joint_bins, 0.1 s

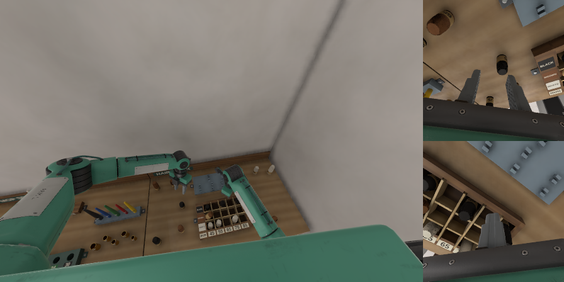R joints 3 6 -22 101 7 -101 -28, 451 -141 97, 0 1 -100, 77 -64 -1, 0. L joints 63 25 -102 86 76 -80 30, 491 124 124, -25 15 -96, -58 -82 2, 42. Torso joints 891. Base. Head -6 47. Camera 135 -9 881, 68 -8 -73, -11 -99 0

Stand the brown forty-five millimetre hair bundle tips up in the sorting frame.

133 133 134 121 134 132 121 93 128 114 123 123 129 117 125 82 129 128 128 128 128 128
